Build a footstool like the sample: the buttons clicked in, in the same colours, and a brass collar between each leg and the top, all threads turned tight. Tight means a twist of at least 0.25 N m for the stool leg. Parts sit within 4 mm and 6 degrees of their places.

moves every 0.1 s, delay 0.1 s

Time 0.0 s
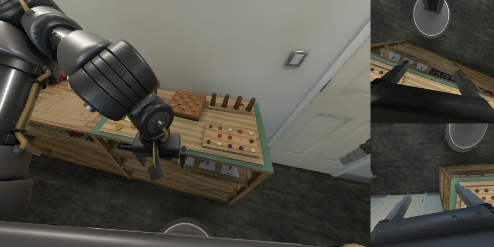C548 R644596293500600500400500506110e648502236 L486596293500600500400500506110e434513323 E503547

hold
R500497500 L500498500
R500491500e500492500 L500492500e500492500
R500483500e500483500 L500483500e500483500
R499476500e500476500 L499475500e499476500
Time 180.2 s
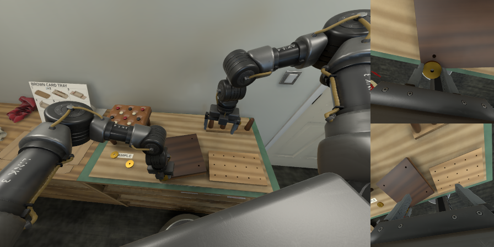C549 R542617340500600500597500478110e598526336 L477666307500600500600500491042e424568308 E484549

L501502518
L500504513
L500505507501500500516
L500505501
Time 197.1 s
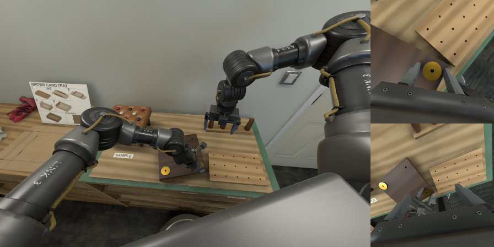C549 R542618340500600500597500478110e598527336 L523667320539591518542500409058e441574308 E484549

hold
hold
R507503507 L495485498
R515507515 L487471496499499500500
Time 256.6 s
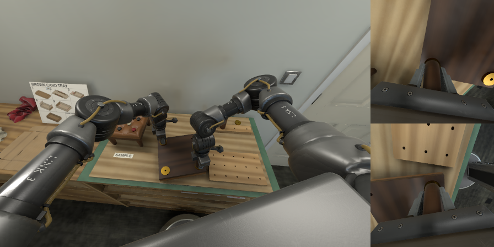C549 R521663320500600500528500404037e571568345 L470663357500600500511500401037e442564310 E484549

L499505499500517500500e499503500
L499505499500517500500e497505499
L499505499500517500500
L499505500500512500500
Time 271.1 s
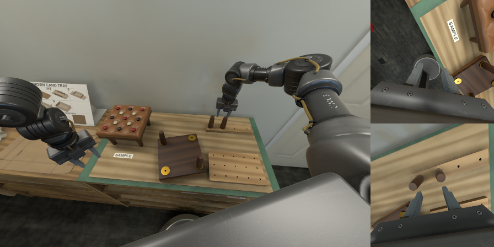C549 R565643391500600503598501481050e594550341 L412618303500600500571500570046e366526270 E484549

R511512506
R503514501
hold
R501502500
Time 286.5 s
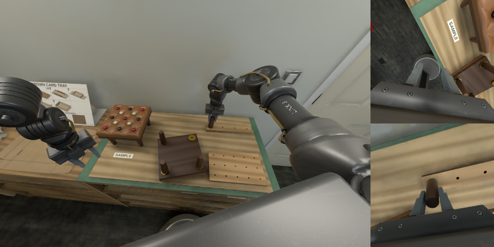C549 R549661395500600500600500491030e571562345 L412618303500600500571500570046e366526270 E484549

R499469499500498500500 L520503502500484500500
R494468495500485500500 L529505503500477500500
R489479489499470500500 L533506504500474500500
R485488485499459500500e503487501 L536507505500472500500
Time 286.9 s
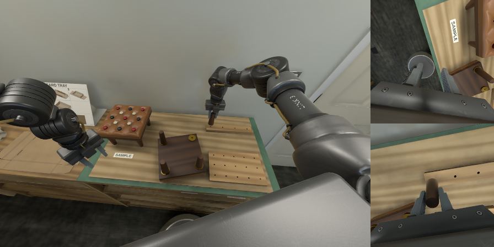C549 R546651394500600500599500511030e573553345 L422620305500600500549500587046e372527278 E484549

R483491485500456500500e503490499 L536507506500471500500
R482492485500455500500e502492500 L537507505500469500500
R483492485500456500500e499490500 L537506505500469500500
R482492484499455500500e495490500 L538506505500469500500
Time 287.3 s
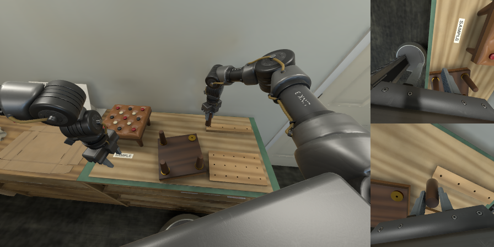C549 R540648387500600500575499566030e574549345 L436623307500600500510500600046e384529289 E484549

R482493484499455500500e495491500 L537507505500470500500
R482493484499455500500e496492500 L537508504500469499500
R483492485500456501500 L537506505500469499500
R482492485500455501500 L538506505500469500500
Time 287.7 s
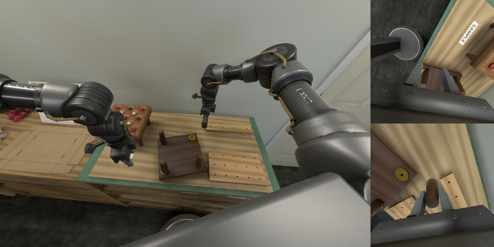C549 R532645381500600500522500598030e572545345 L451625309500600500468501595046e397532298 E484549

R483493484500455500500e495494500 L537507504500470500500
R483492484500455500500e492494500 L537507505501470500500
R483492484500455500500 L537507505500470500500
R483492485500456500500 L535506505500471500500
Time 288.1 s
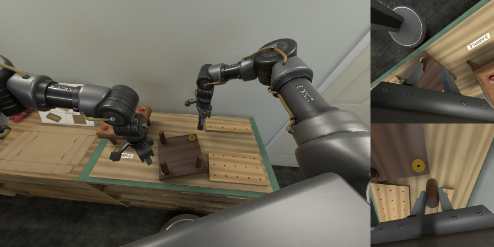C549 R525642375500600500461500592030e569541345 L466629311500600500432500574046e411536304 E484549

R482493485499456500500 L531507504500474500500e530506509
R485494486499460500500 L524509503500480500500
R486496488500464500500 L517511502500486500500
R491503492500475500500 L509512501501492499500
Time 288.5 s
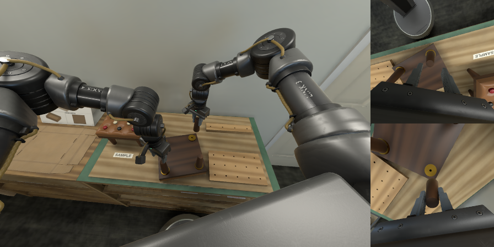C549 R519639370500600500418500557030e565536344 L477631312500600499414500550046e421538308 E484549

R494509494500486500500 L503513500
R497509497 L499509500
R499505499 L499505500
hold
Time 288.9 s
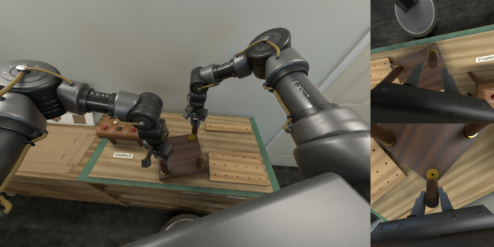C549 R518642368500600500411500546030e563537344 L478635312501600500412500548046e422542308 E484549

R501501500
R500500500
hold
hold
L500500500
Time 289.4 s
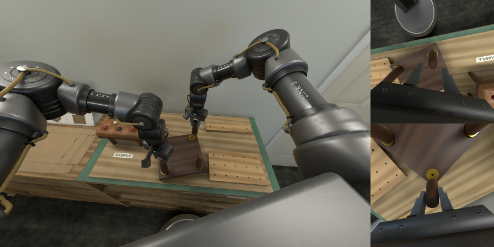C549 R518643368500600500411500546030e563538345 L477635312501600500412500548046e422542308 E484549

hold
R499499498500498500500 L500502500500498500500
R498500497500497500500 L500505499499496500500
R497500496500497500500 L500507499499494500500
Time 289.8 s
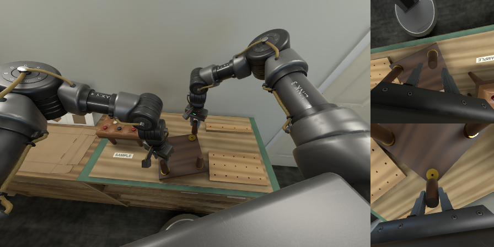C549 R517643368500600500410500544030e562537345 L477636312501600500411501546046e422543308 E484549

R497500496500497500500 L500506500500494500500
R496500496500497500500 L499506500501495500500
R497500496500497500500 L500506500500495500500
R497500496500497500500 L500506499500494500500
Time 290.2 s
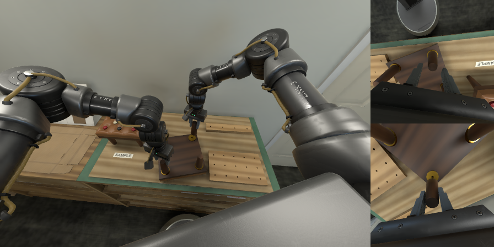C549 R516643366500600500409500541030e562537344 L477639312501600500408501539046e422545308 E484549

R497500496500497500500 L500506500500495500500
R497501496500497500500 L500506500500496500500
R497501496500497500500 L500506500
R497501496500497500500 L500505499500499500500
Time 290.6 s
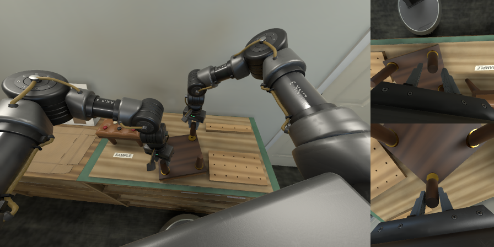C549 R515643365500600500407500537030e561537344 L477641312501600500406501534046e422547309 E484549

R497501496500497500500 L500506499
R498502497 L500506499
R499503499 L500506500
R500504500 L500505500
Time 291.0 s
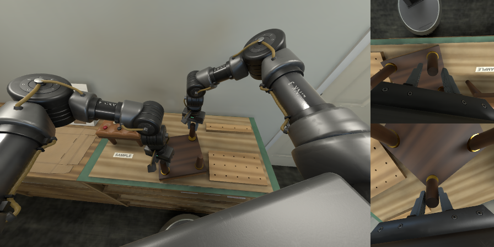C549 R514644364500600500406500534030e560538345 L477644312501600500406501533046e422549309 E484549

R500504500 L500506500
R500504500 L500506500
R500504500 L500506500
R500505500 L500506500
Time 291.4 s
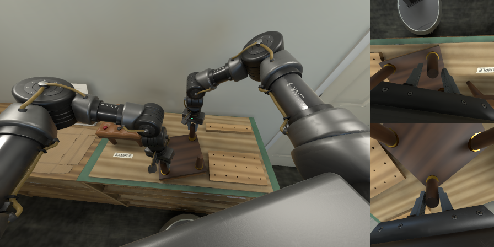C549 R514646364500600500406500534030e560539345 L477646312501600500406501534046e422551309 E484549

R500505499 L500506499
R500505499 L500506499
R500504500 L500506500
R500504500 L500506500
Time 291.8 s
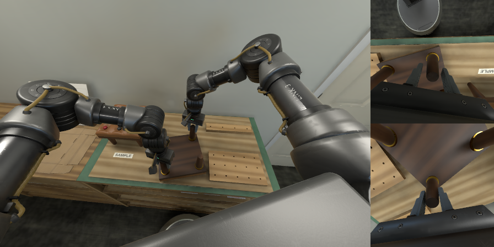C549 R514648364500600500406500534030e559541345 L477649312501600500406501534046e423553309 E484549

R500504500 L500505500
R500505499
R500505499 L500501500
R500505499
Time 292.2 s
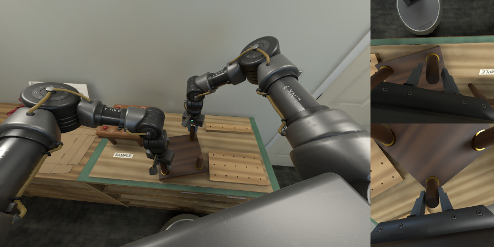C549 R514650364500600500406500534030e559542345 L477650312501600500406501534046e423555309 E484549

R499506499
hold
R500500500
hold
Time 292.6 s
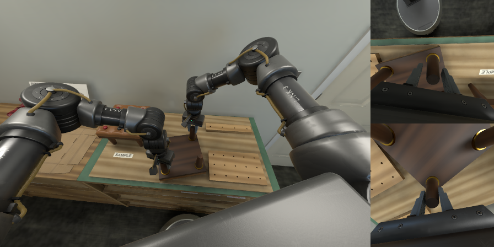C549 R514650364500600501406500534030e559542345 L477650313501600500406501534046e423555309 E484549

hold
hold
hold
hold
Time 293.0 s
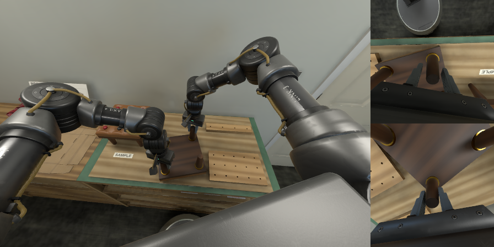C549 R514650364500600500406500534030e559542345 L477650312501600500406501534046e423555309 E484549

R499501499500524500500 L500500500500524500460
R499501499500549500500 L500500500500549500460
R499501499500563500500 L500500500500563500460e507486501
R499501499500564500500 L500500500501564500500
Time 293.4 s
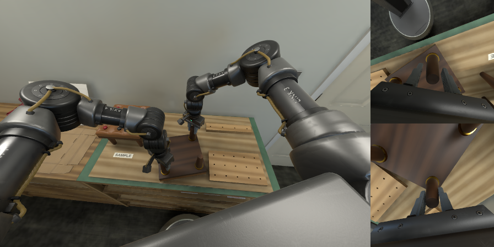C549 R514650364500600500436500577030e561545345 L477650312500600499436501577033e424552309 E484549

R499501499500565500500 L499500500501564500467
R499501499500565501500 L500500499500564500500
R499501499500565501500 L500500500500564500500e507486501
R499501499500565501500 L499500500501564500500
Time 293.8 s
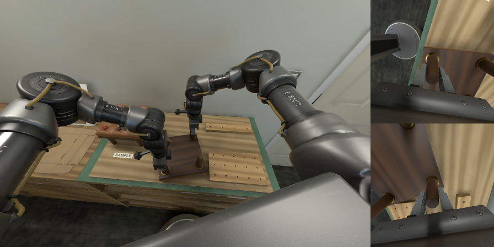C549 R514650364500600500518500598030e564552346 L477651312500600499518500598030e426548309 E484549

R499501499500565500500 L499500500501564500500
R499501499500565500500 L500500500501564500500e509486499
R499501499500566500500e502506500 L500500501501565500500
R499501499500565500500 L500500501501564499500
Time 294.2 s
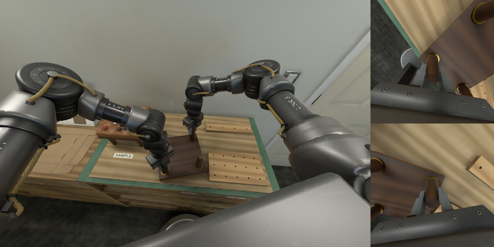C549 R514649364500600500588500547030e566556346 L477650312500600500588500548030e430541309 E484549

R499501499500565500500e498497500 L500500501500564499500e502498500
R499501499500564500500 L500500501500563499500
R499501499500564500500e499499500 L501500501501564499500e497504500
R499501499500564500500e499501500 L501500501501564499500
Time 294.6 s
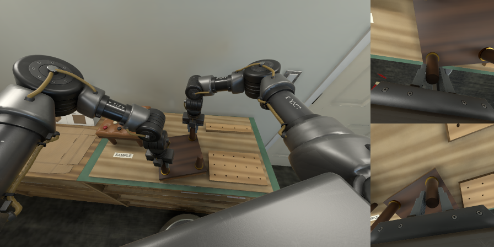C549 R514650364500600500592500462030e566556346 L477650312500600499593500463030e431540309 E484549

R499501499500565500500e498499500 L501500501501564499500e498503500
R499501499500565501500e501502500 L501500501500564499500e499502500
R499501499500564501500e500500500 L502500501500563499500e497503500
R499501499500564501500e501502500 L502500501500564499500e499502500
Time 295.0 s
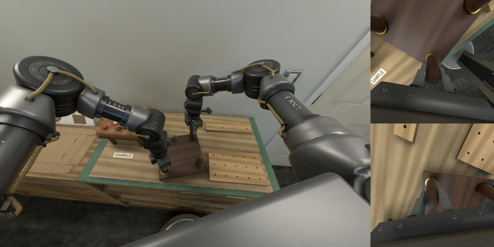C549 R514650364501600500518500402030e566556346 L477651312500600500520500402030e431541309 E484549

R499501499500564501500e501499500 L502500500500563499500
R499501499500565501500 L502500500500564499500e498502500
R499501499500565500500e499501500 L502500500500564499500
R499501499500565500500e499502500 L502500500500565499500
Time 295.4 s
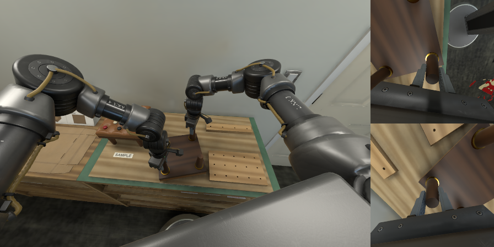C549 R514650364500600500444500417030e566556346 L477650312500600500447500415030e431540309 E484549

R499501499500565500500 L502500499500565499500
R499501499500561500517 L502500499500561499517
R499501499500540500500 L501500499500539500500
L501500499500517500500
